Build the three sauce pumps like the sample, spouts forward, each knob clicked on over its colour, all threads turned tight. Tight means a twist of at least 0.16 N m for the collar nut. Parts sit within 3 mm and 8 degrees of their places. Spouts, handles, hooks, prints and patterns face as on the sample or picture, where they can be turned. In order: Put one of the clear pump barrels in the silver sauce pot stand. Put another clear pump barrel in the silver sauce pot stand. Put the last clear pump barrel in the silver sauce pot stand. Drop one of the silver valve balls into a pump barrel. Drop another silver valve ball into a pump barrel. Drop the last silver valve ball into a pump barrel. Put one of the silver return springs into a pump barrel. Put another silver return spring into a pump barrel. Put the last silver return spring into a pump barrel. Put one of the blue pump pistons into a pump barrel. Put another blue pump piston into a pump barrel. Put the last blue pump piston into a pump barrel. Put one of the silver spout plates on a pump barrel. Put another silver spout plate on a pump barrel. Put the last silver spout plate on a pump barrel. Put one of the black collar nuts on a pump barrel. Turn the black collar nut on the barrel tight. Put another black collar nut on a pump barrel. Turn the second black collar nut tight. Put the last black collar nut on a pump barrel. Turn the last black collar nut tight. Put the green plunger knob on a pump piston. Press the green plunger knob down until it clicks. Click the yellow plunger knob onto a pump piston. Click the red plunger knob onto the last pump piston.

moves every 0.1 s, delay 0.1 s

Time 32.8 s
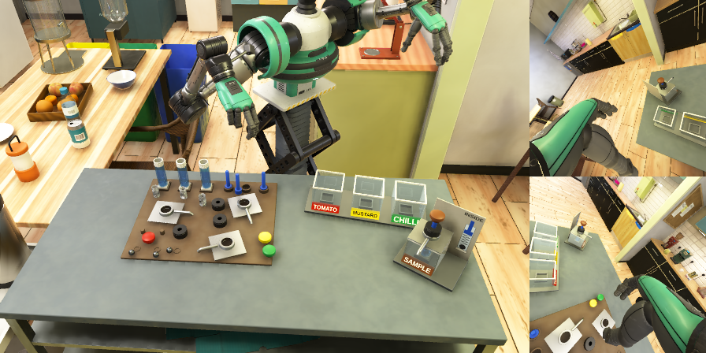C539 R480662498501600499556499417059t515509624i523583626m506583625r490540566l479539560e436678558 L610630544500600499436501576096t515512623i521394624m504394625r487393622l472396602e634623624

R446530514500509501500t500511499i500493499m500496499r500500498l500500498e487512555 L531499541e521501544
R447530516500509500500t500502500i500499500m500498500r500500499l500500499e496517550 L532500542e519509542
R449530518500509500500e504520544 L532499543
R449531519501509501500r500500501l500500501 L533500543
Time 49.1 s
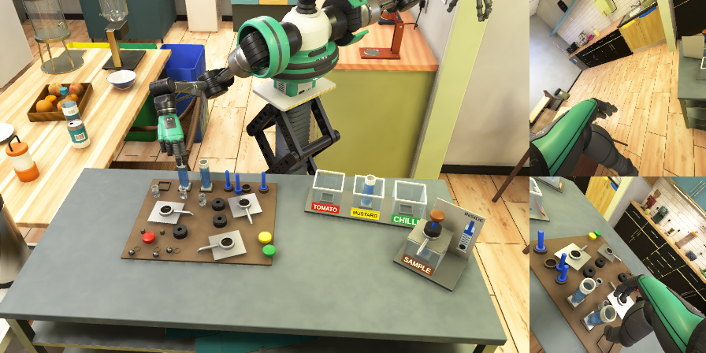C539 R428710533499600500527500404053t515513624i524581625m506581625r490541565l479539559e448695625 L669630623500600500435500576096t515512623i521394624m504394625r487393622l472396602e640640701

hold
R500500500
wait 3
R500505500t500504500i500496500m500496500
R500511500501500501500t500505500i500495500m500495500
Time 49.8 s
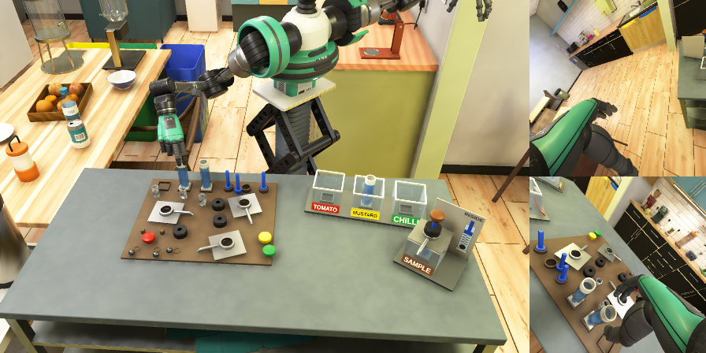C539 R428710533499600500527500404053t515513624i524581625m506581625r490541565l479539559e448695625 L669630623500600500435500576096t515512623i521394624m504394625r487393622l472396602e639640701

R500515500t500505500i500495500m500495500
R500514500t500504500i500495500m500495500
R499510500t500504500i500495500m500495500
R500506500t500504500i500495500m500495500
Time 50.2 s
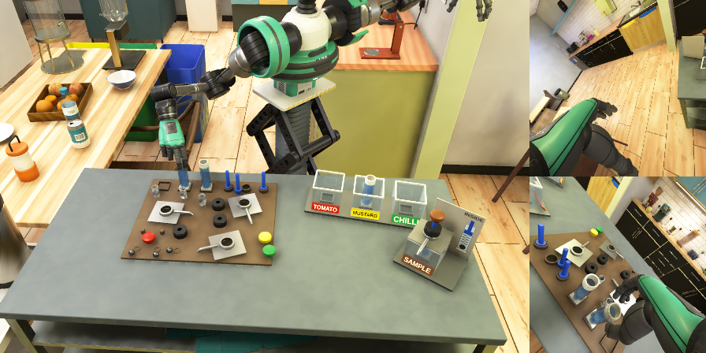C539 R428715533498600501527501404042t515518624i524575625m506575625r490541565l479539559e450696626 L669630623500600500435500576096t515512623i521394624m504394625r487393622l472396602e639640701

R500503500t500504500i500495500m500495500
Rt500504500i500495500m500495500
Rt500504500i500495500m500495500
Rt500504500i500495500m500495500
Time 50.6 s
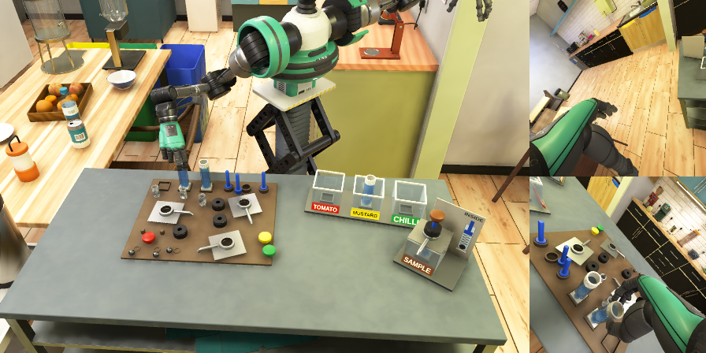C539 R428717533498600501527501404031t515523624i524568625m506569625r490541565l479539559e451696626 L669630623500600500435500576096t515512623i521394624m504394625r487393622l472396602e639640701

Rt500504500i500495500m500495500
Rt500501500i499499500m500499500
Rt500508498i499497499m500498498r500500499l500500499
Rt501515496i499495498m500495497r500500497l500500497
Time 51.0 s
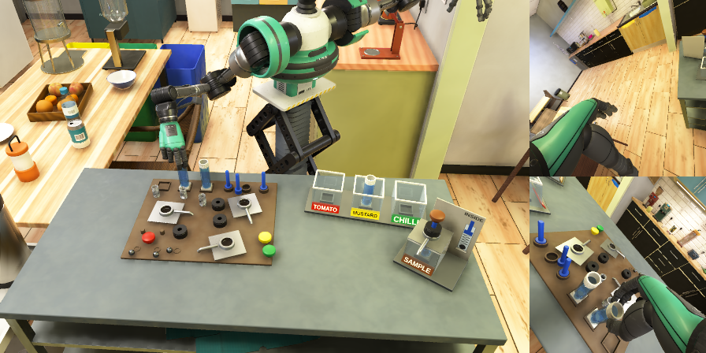C539 R428716533498600501527501404026t515524625i524565626m506565626r490541565l479539559e451696626 L669630623500600500435500576096t515512623i521394624m504394625r487393622l472396602e639640701

Rt501518495i499492497m500492497
Rt502516496r500500497
Rt502516496i498491498m500491497r500500497l501501498e504507494
Rl501501498e511517486
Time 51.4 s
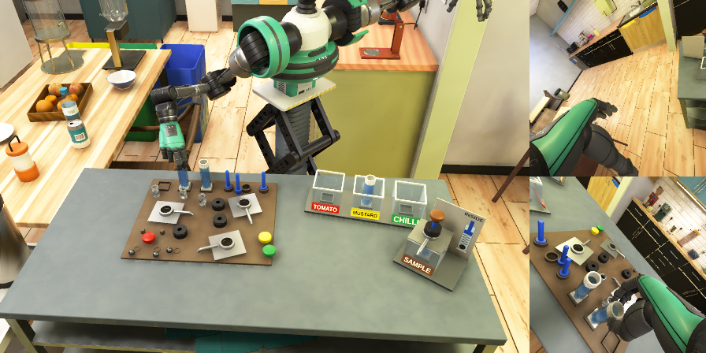C539 R428717533498600501527501404023t515527624i524565625m506565625r490541563l479539557e451696626 L669630623500600500435500576096t515512623i521394624m504394625r487393622l472396602e639640701

R500499499r500500497l501501498e516524479
Rl500500498e518525475
R500499499500499500500r500501497l500500498e518523473
Re518521472
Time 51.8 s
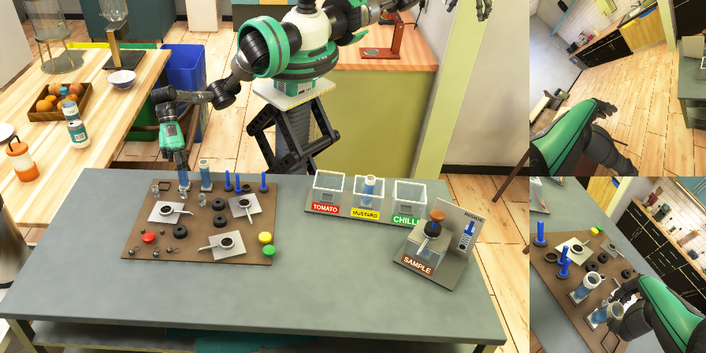C539 R428717533499600501527501404023t515526624i523565626m506565625r490541559l479540554e457705619 L669630623500600500435500576096t515512623i521394624m504394625r487393622l472396602e639640701

Rr500501498l500501498e515516476
hold
hold
Ri499491497r499501499l500501499
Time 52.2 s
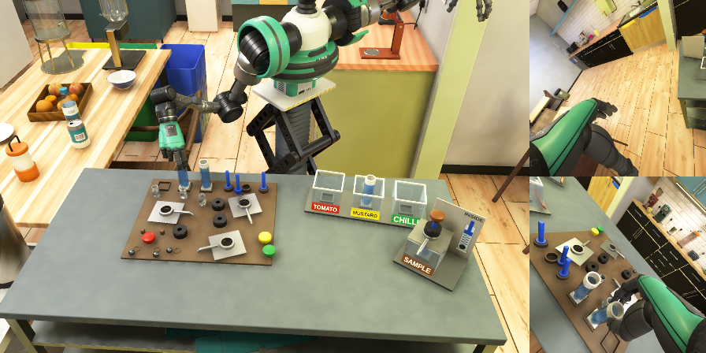C539 R428717533499600500528501404023t515526624i523565626m506565625r490542557l478541552e462711610 L669630623500600500435500576096t515512623i521394624m504394625r487393622l472396602e639640701

hold
hold
R500495500
R500488500
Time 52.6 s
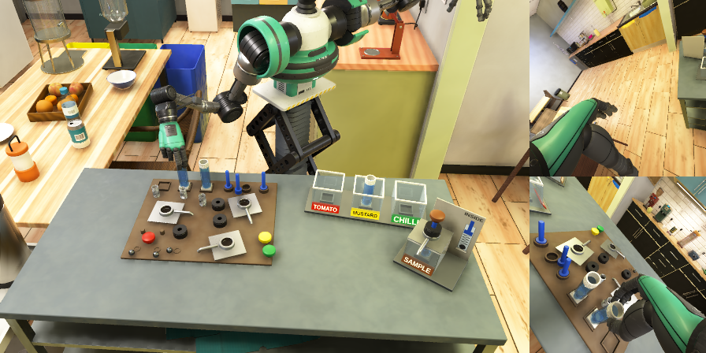C539 R428717533499600501528501404023t515526624i524564625m506565625r490542556l478542551e462711610 L669630623500600500435500576096t515512623i521394624m504394625r487393622l472396602e639640701

R502475498500501500500e483491501
R504463494500503500500e471482506
R512456483499506500500e465479499
R520457472499509499500e472487478
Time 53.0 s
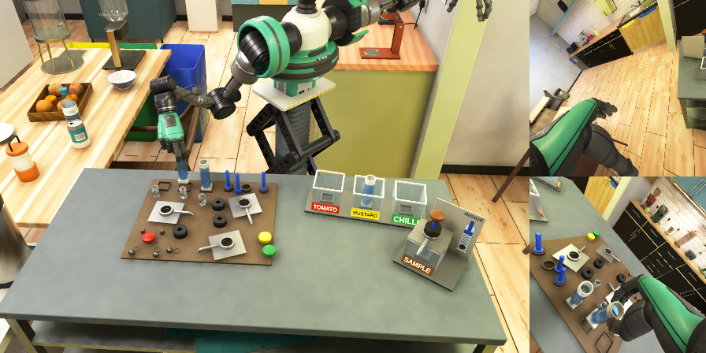C539 R429705531498600501525501403023t515526624i524564625m506565625r489542556l478542551e456707611 L669630623500600500435500576096t515512623i521394624m504394625r487393622l472396602e639640701

R529463462499511498500e481495462
R533469457499513499500
R537477456499513499500
R539482456498514499500
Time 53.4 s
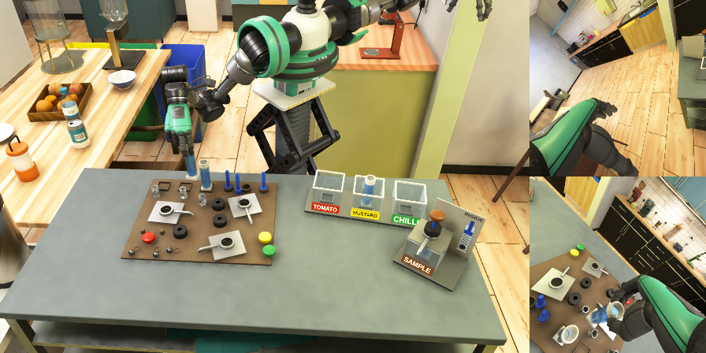C539 R441691516500600500509500400023t515526624i524564625m506565625r489542556l478542551e446703599 L669630623500600500435500576096t515512623i521394624m504394625r487393622l472396602e639640702

R541485457498514498500
R543488458498514498500
R545491459498514499500
R547493460498514499500
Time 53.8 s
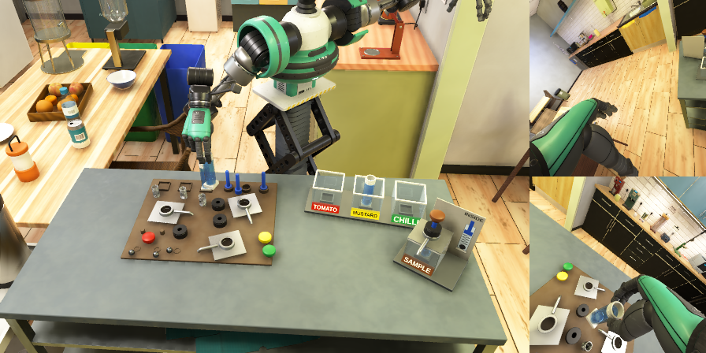C539 R458685498501600498490498401023t515526624i524564625m506565625r489542556l478542551e441698582 L669630623500600500435500576096t515512623i521394624m504394625r487393622l472396602e639640702

R549494463499514498500
R550495466499514498500e498471453
R552495469499514498500e499466453
R554495472498513498500e503460452
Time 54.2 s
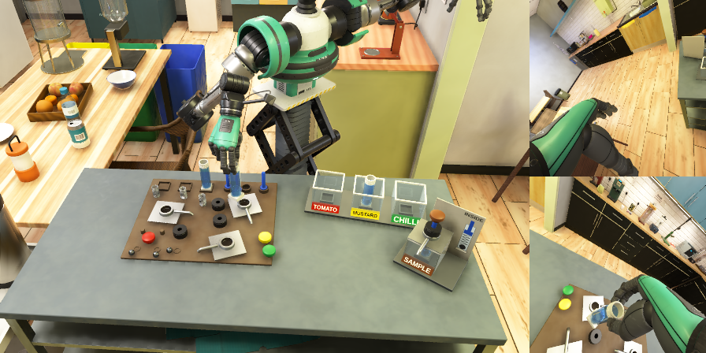C539 R478683483502600496471497404023t515526624i524564625m506565625r489542556l478542551e440689563 L669630623500600500435500576096t515512623i521394624m504394625r487393622l472396602e639640702

R552495477498513498500e506456455
R549495481499512497500e508448459
R541495486499510497500
R528497492499507498500
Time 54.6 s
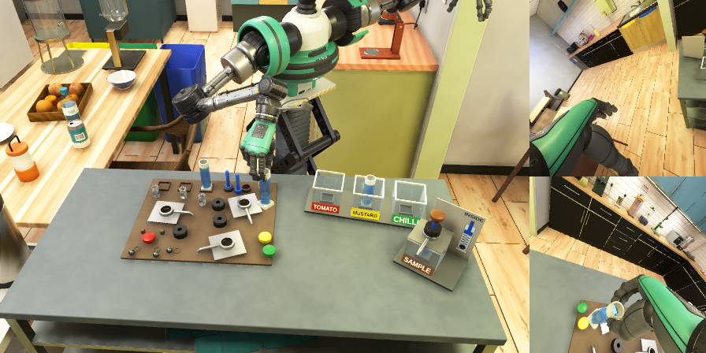C539 R499681474503600494455496411023t515526624i524564625m506565625r489542556l478542551e442670545 L669630623500600500435500576096t515512623i521394624m504394625r487393622l472396602e640640701

R519498496500505498500e507471486
R516498497500504498500t503517496i499492498m499493498r500501500e512495488
R517498496500504498500e519511486
R519499496500503499500
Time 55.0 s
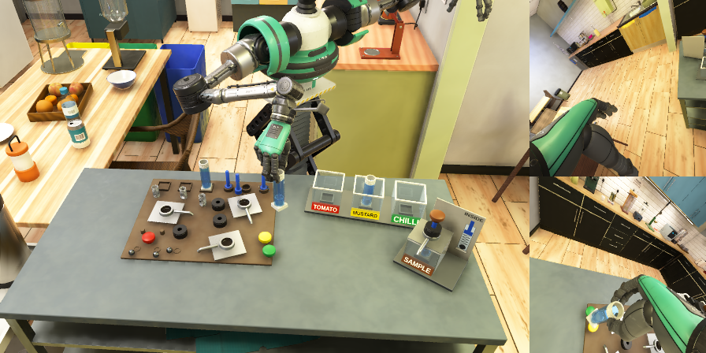C539 R507680472505600493448496415023t515526624i524564625m506565625r490543556l478542551e445657538 L669630624500600500435501576096t515512623i521394624m504394625r487393622l472396602e639640701

R520498496500503499500
R525497497500505499500e531519485
R532497498500507499500e531502482
R537496499499508499500e529482480
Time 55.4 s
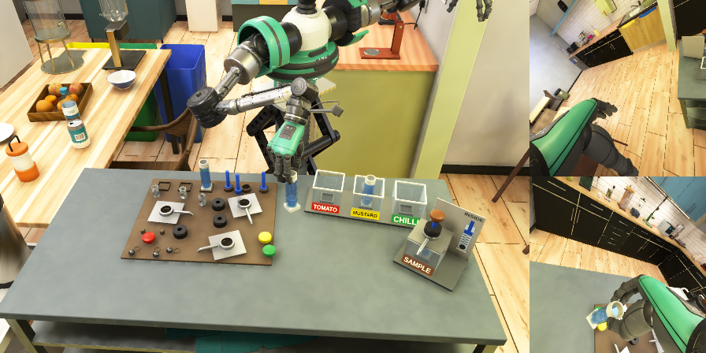C539 R516680470506600493443497418023t516527624i524565626m506565625r490543556l478542551e455665532 L669630623500600500435500576096t515512623i521394624m504394625r487393622l472396602e640640701

R537496500499508499500e525469481
R538496501499509498500e527465483
R539496502500509498500e531466485
R544495505500510498500e537465487
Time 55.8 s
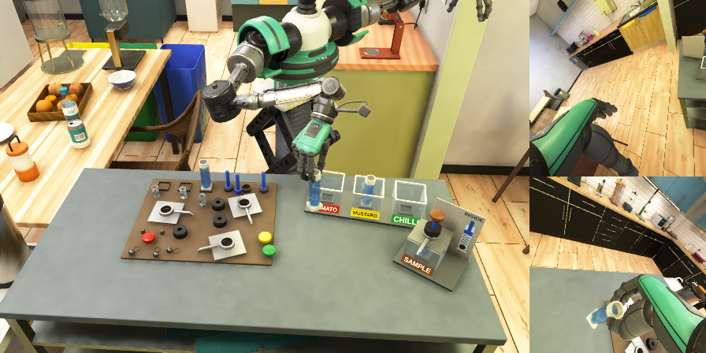C539 R532679470506599491433497426023t516527624i524565626m506565625r490543556l478542551e467655524 L669630623500600500435500576096t515512623i521394624m504394625r487393622l472396602e640640701

R551495509500511498500e546463489
R557494513499513498500e556463492
R559494517499514497500e559469497
R558496520499514497500e560475503 Le500501499
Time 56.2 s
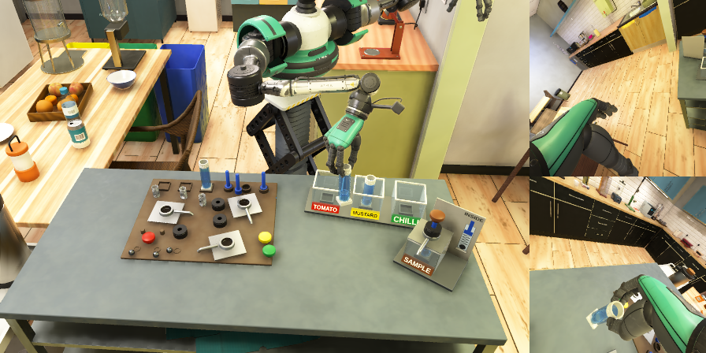C539 R553677474507599490422499438023t516527624i524565626m506565625r490543556l478542551e485641519 L669630623500600500435500576096t515512623i521394624m504394625r487393622l472396602e639640702

R557497522499513497500e561478509 Le499499500
R556501525500513497500t501516495i498491497m500492497e560483514
R555503527500513497500e560491518
R553508529500513497500e559500521
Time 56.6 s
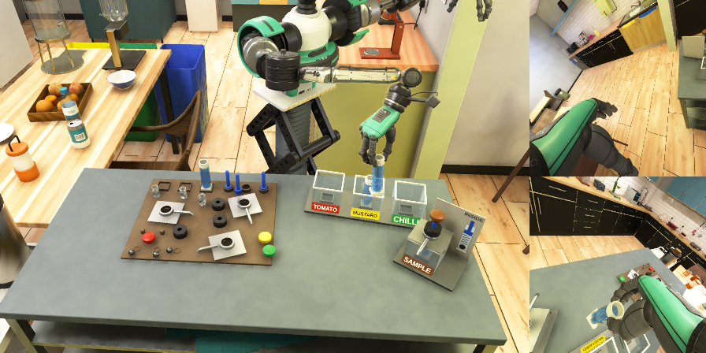C539 R576676484509599488411502454023t516527624i524565625m506565625r490543556l478542551e510632522 L669630623500600500435500576096t515512623i521394624m504394625r487393622l472396602e639640702

R552514531500513497500e556506526
R548522531500513497500e554512529
R544529529500512497500
R537536525500510497500
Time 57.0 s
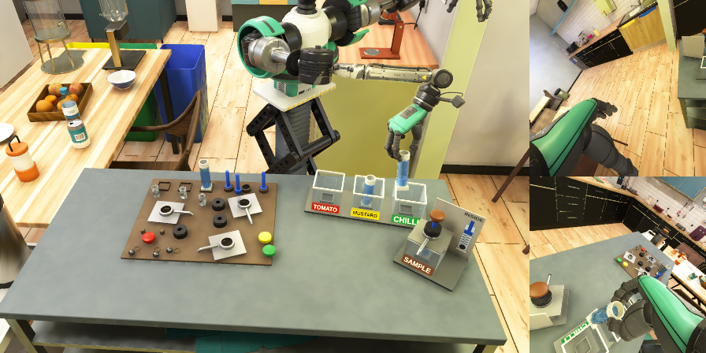C539 R597683496509599486404505472023t515527624i524565625m506565625r490543556l478542551e534634533 L669630623500600500435500576096t515512623i521394624m504394625r487393622l472396602e639640702

R526546519499507497500
R515547511499504498500
R506542504500502499500
R502531501
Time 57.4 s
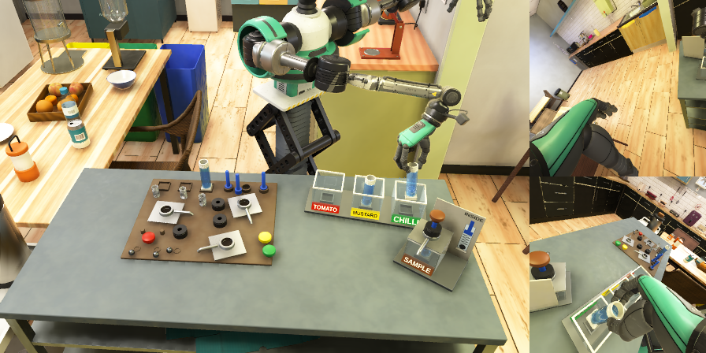C539 R607701503511598485402508481023t515527624i524565625m506565625r490543556l478542551e547645543 L669630623500600500435500576096t515512623i521394624m504394625r487393622l472396602e639640702

R500520500
R500511500
R500505500
R500502500
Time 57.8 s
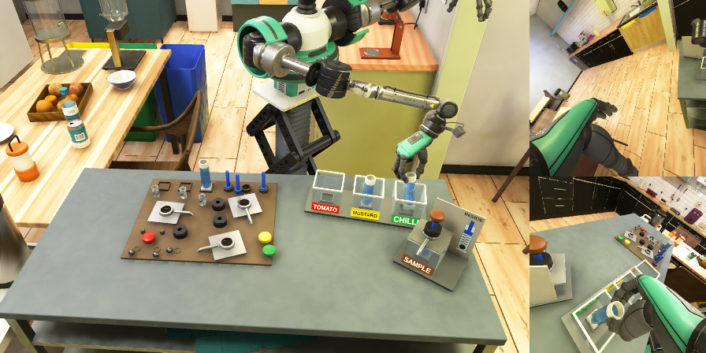C539 R607709503511598485402508481023t515527624i524565625m506565625r490543556l478542551e549650545 L669630623500600500435500576096t515512623i521394624m504394625r487393622l472396602e639640702

hold
hold
hold
R499500500
R499502499499501500500
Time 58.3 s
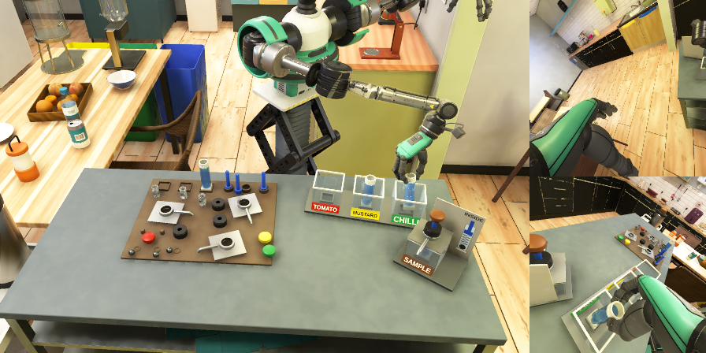C539 R607710503511598485402508481023t515527624i524565625m506565625r490543556l478542551e549651545 L669630623500600500435500576096t515512623i521394624m504394625r487393622l472396602e639640702

R498504499499502500500
R498505499
R498505499500502501500
R499504500
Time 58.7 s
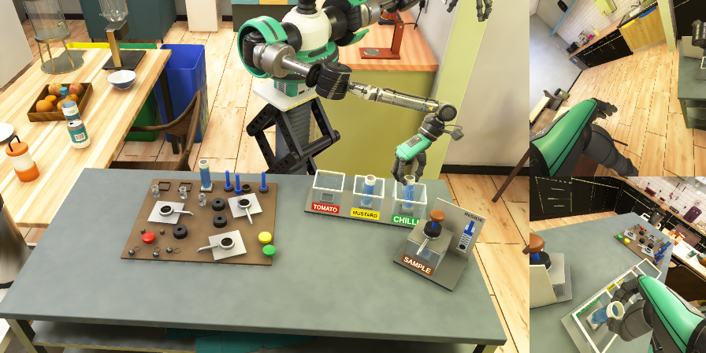C539 R606711503511598484402508482023t515527624i524565625m506565625r490543556l478542551e549651545 L669630623500600500435500576096t515512623i521394624m504394625r487393622l472396602e639640702

R500503501501500501500
R500501501503499502500
R500500501504500502500
R500499501503500502500e517506527
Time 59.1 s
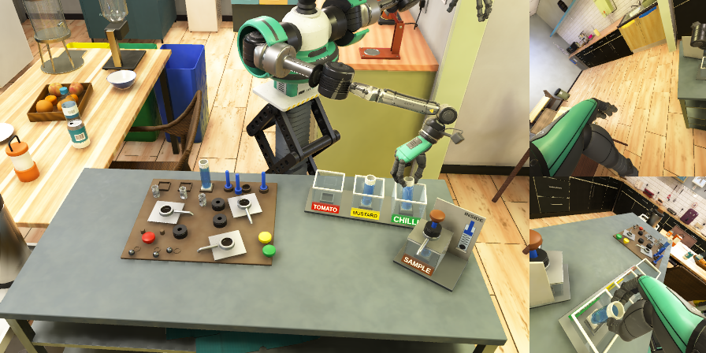C539 R606713503508599487402506483023t515527624i524565625m506565625r490543556l478542551e551653549 L669630623500600500435500576096t515512623i521394624m504394625r487393622l472396602e639640702

Rt500516496e514505524
hold
hold
hold
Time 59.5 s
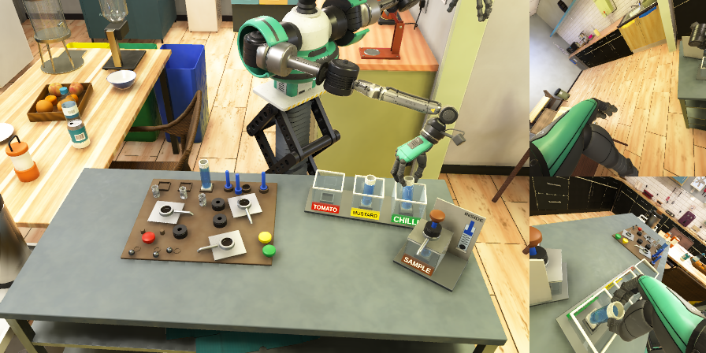C539 R606713503507599489402505483023t514526624i524564625m506565625r490543556l478542551e556655557 L669630624500600500435500576096t515512623i521394624m504394625r487393622l472396602e639640702

hold
hold
R501498499498500499500e489494480
R500495499496501497500e478489463
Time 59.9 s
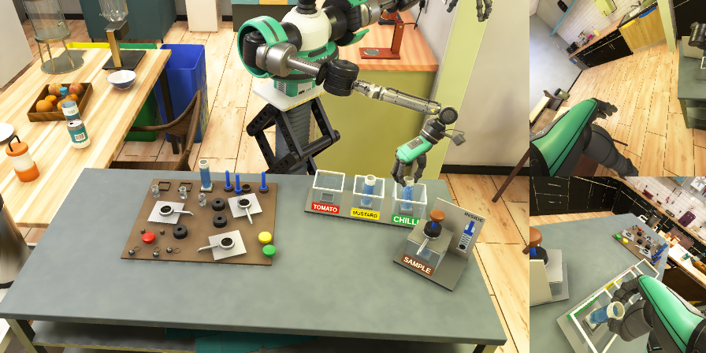C539 R606713503507599489402505483023t514526624i524564625m506565625r490543556l478542551e556655557 L669630623500600500435500576096t515512623i521394624m504394625r487393622l472396602e639640702

R498495499
R499496500498500498500t503516496
R500498501
hold
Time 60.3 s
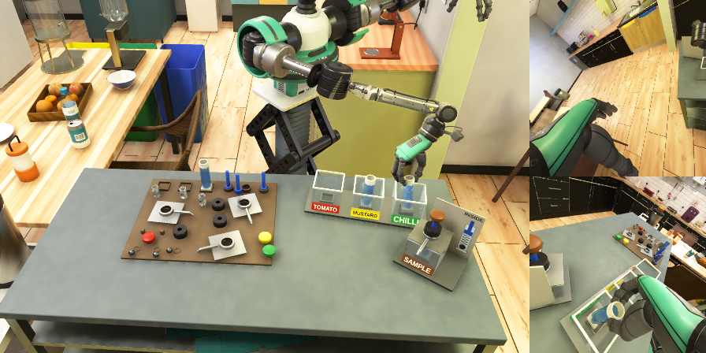C539 R606711502510598484402507484023t514526624i524564625m506565625r490543556l478542551e550652547 L669630623500600500435500576096t515512623i521394624m504394625r487393622l472396602e639640702

hold
hold
hold
hold
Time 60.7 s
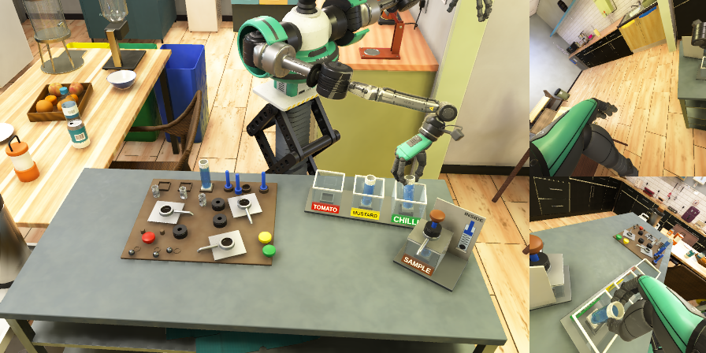C539 R606711503510598484402507483023t515526624i524564625m506564625r490543556l478542551e549652546 L669630623500600500435500576096t515512623i521394624m504394625r487393622l472396602e639640702

R500501500501501499500
R501502500502502499500
R501502501501502499500
R500502501
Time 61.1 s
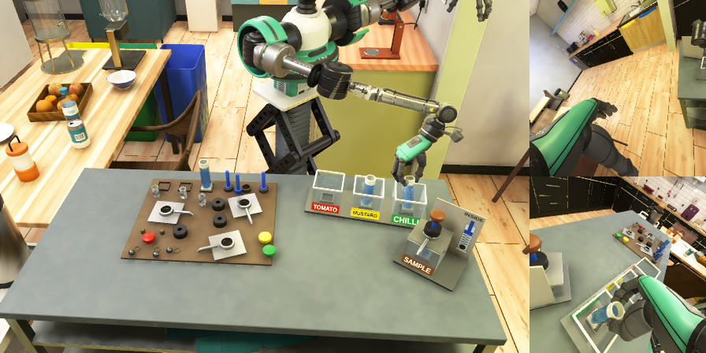C539 R606712503511598486401509485023t515526624i524564625m506564625r490543556l478542551e550652547 L669630623500600500435500576096t515512623i521394624m504394625r487393622l472396602e639640702

R499502500502500501500
R498501501504500502500
R499499502504500502500
R500499501e511504518
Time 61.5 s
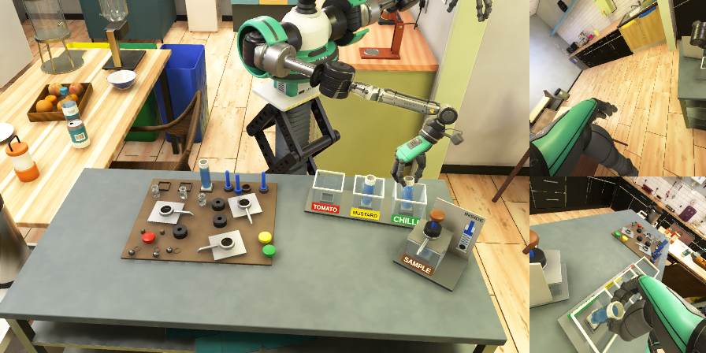C539 R606713503509599489401508486023t515526624i524564625m506564625r490543556l478542551e552653550 L669630623500600500435500576096t515512623i521394624m504394625r487393622l472396602e639640702

Re507503512
hold
hold
hold
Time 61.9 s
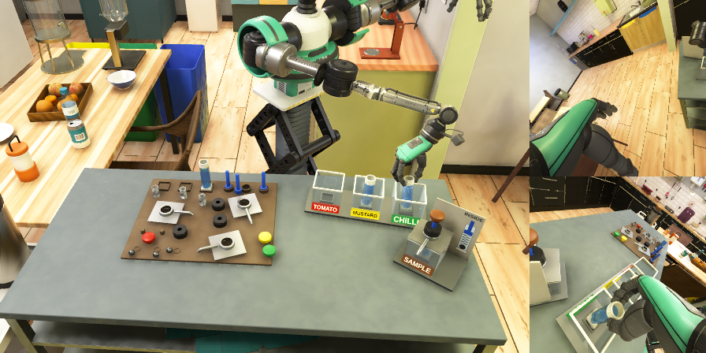C539 R606713503509599490401507486023t515526624i524564625m506564625r490543556l478542551e555654555 L669630623500600500435500576096t515512623i521394624m504394625r487393622l472396602e639640702

hold
R501497499498500499500e492496486
R501494499496500499500
R499494499496500499500
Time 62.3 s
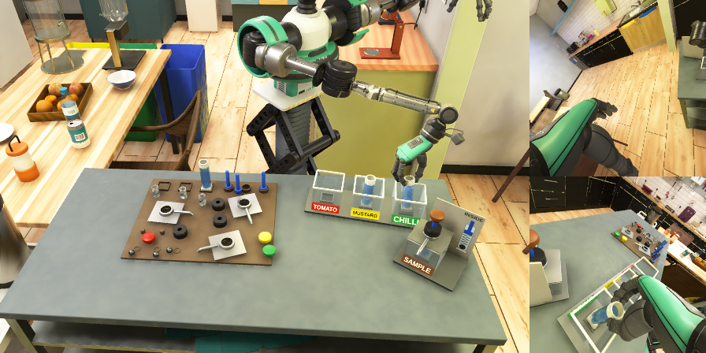C539 R606712503509599488401508486023t515526624i524564625m506564625r490543556l478542551e554654553 L669630624500600500435500576096t515512623i521394624m504394625r487393622l472396602e639640702

R499497500498500499500
hold
hold
hold
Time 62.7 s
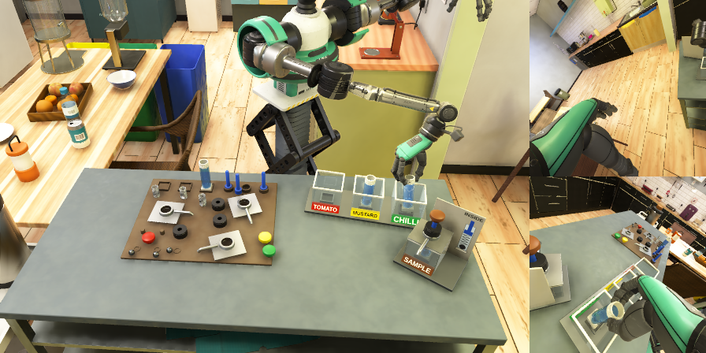C539 R606711503510598485401508486023t515526624i524564625m506564625r490543556l478542551e550652547 L669630623500600500435500576096t515512623i521394624m504394625r487393622l472396602e639640702

R500499501
R501500503499500499500
R501501505
R501502506499499499500
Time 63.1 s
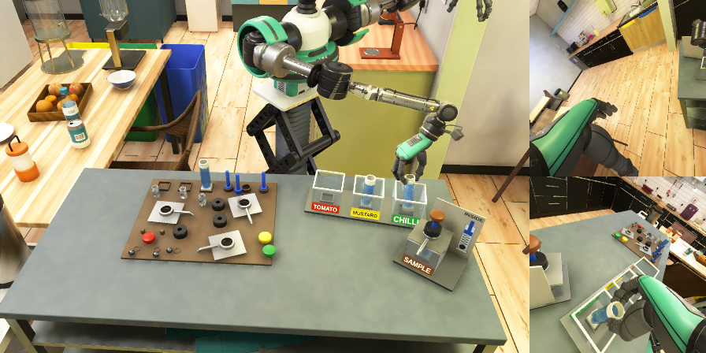C539 R607711503511598484401509486023t515526624i524564625m506564625r490543556l478542551e550652547 L669630623500600500435500576096t515512623i521394624m504394625r487393622l472396602e639640702

R501502504
R500502502500500500500
R499502501502500501500
R499501501504500503500
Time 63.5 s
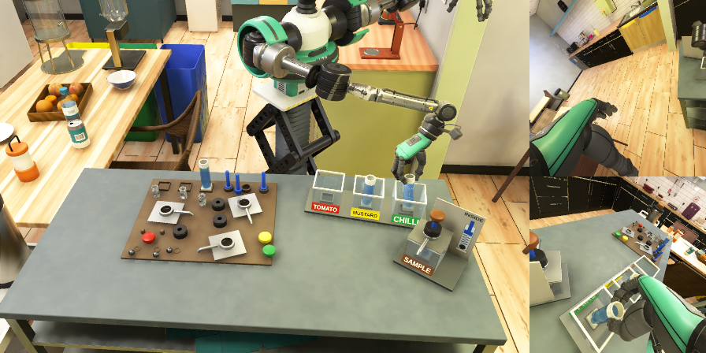C539 R607712505511598484402509485023t515526624i524564625m506564625r490543556l478542551e549652545 L669630623500600500435500576096t515512623i521394624m504394625r487393622l472396602e639640702

R500500500504500503500
R501500500503500502500
R501500499
hold
